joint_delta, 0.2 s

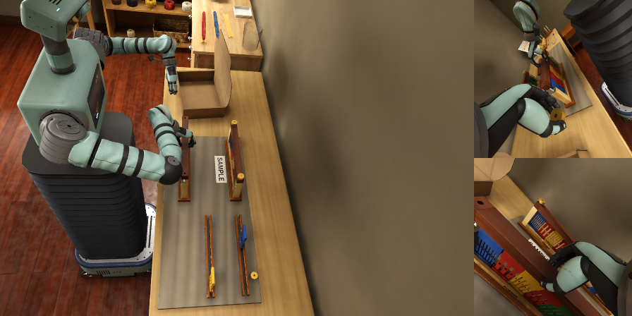R joints 67 17 -86 107 66 -115 144, 363 50 994, 0 0 -100, 100 -1 0, 22, tips 12 23 104, 20 58 105, 6 58 105. L joints -10 54 11 117 119 -100 -23, 298 352 1030, 0 0 -100, -35 94 0, 20, tips 12 -23 104, 20 -55 105, 5 -56 105. Torso joints 403. Base. Camera 353 -841 2058, 17 60 -78, 99 -9 14

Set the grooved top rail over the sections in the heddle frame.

R491498492491482513494485t503525490i498486496m499486495 L500500500500500500500485t501485495i499507498m500508497 B500500500
